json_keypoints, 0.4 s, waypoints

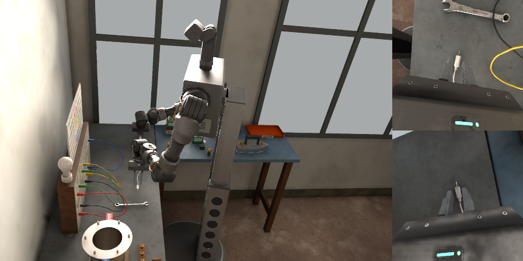R 428 -402 42, 10 -44 -89, -98 -20 -1, 22. L 330 77 42, -8 39 -92, 98 19 0, 22. Base. Camera 25 1517 1317, 2 -85 -52, -99 -9 12
{"right": {"points": [416.2, -348.8, 149.0, 448.1, -397.8, 42.2, 407.3, -406.1, 41.9]}, "left": {"points": [339.4, 30.6, 152.6, 350.6, 81.1, 42.3, 309.8, 73.0, 42.3]}, "base": [0.0, 0.0, 0.000]}

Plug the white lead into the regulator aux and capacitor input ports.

{"right": {"points": [416.9, -348.0, 124.7, 448.7, -396.9, 17.8, 407.9, -405.3, 17.6]}, "left": {"points": [341.0, 30.5, 127.7, 352.2, 81.0, 17.5, 311.3, 72.9, 17.5]}}
